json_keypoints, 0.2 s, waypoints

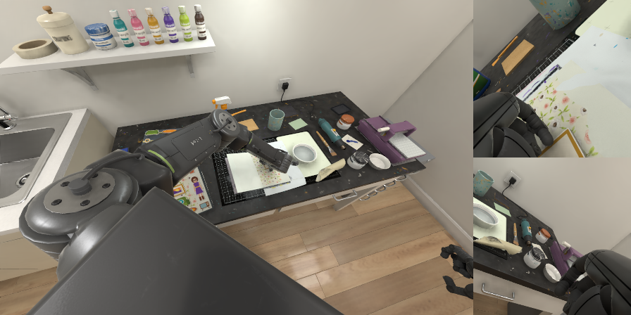R 378 -380 234, 28 9 -96, 91 28 30, 22, tips 14 15 90, 14 63 92, 6 37 62, -8 34 55, -18 33 50. L 567 127 14, 0 0 -100, -69 -72 0, 11, tips 14 -22 91, 15 -55 92, 5 -36 62, -9 -34 56, -18 -33 51. Base. Head 31 54. Camera 115 36 694, 49 30 -81, 52 -85 0
{"right": {"points": [344.3, -390.2, 348.6, 359.0, -385.4, 227.7, 397.4, -373.7, 240.2], "thumb": [13.7, 15.4, 90.3], "index": [13.6, 63.5, 91.6], "middle": [5.6, 36.6, 61.9], "ring": [-8.3, 33.8, 55.3], "little": [-17.9, 32.6, 49.8]}, "left": {"points": [567.0, 127.4, 134.1, 556.6, 116.3, 14.1, 578.1, 138.7, 14.2], "thumb": [14.1, -22.0, 90.7], "index": [14.6, -54.8, 91.5], "middle": [5.2, -36.4, 62.2], "ring": [-8.5, -33.6, 55.9], "little": [-18.0, -32.8, 50.6]}, "base": [0.0, 0.0, 0.000], "head": [0.549, 0.950]}

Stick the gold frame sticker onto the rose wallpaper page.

{"right": {"points": [344.1, -390.5, 348.5, 358.7, -385.7, 227.6, 397.5, -373.8, 240.2], "thumb": [13.7, 15.2, 90.3], "index": [13.7, 63.1, 91.8], "middle": [5.6, 36.6, 62.0], "ring": [-8.3, 33.9, 55.2], "little": [-17.8, 32.6, 49.8]}, "left": {"points": [566.4, 127.1, 127.4, 557.3, 117.2, 7.3, 576.2, 137.0, 7.4], "thumb": [14.6, -25.4, 89.1], "index": [15.1, -50.7, 89.8], "middle": [5.2, -36.5, 60.9], "ring": [-8.5, -33.6, 53.9], "little": [-17.5, -32.8, 49.0]}, "base": [0.0, 0.1, 0.000], "head": [0.548, 0.949]}
